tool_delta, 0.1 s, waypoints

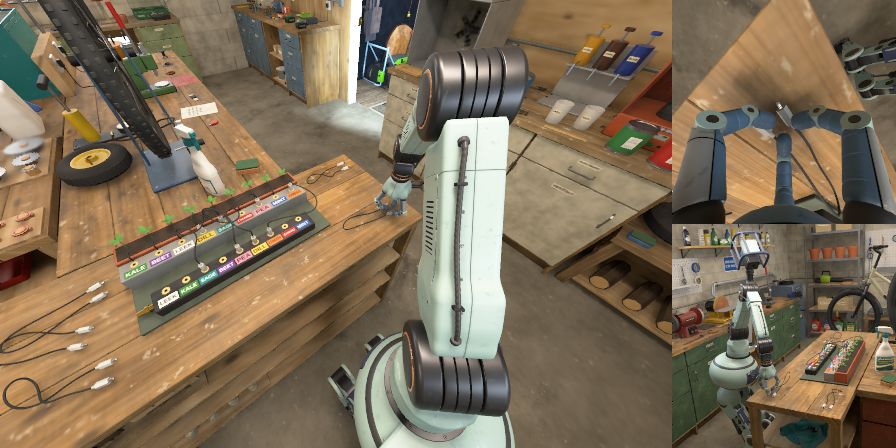R 202 609 556, 0 100 -1, -54 -1 -84, 20, tips 0 -18 132, 15 9 132, -15 9 132. Base. Camera 1510, 0 78 63, 100 0 0

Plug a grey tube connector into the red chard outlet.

R503500520501500500501t500501499i500500500m500500500 B500500500
